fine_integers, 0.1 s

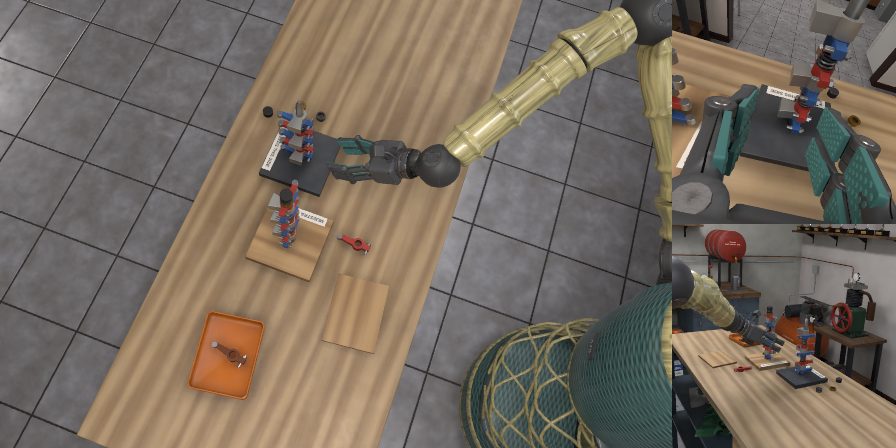R 850 -178 160, 87 -1 -50, -2 -100 -1, 54. Camera 689 436 1364, 9 -36 -93, -94 -35 4
85000,-17752,15990,27131,-259,15766,5447

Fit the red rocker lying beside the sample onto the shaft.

81825,-14198,13260,27057,-449,15612,4832
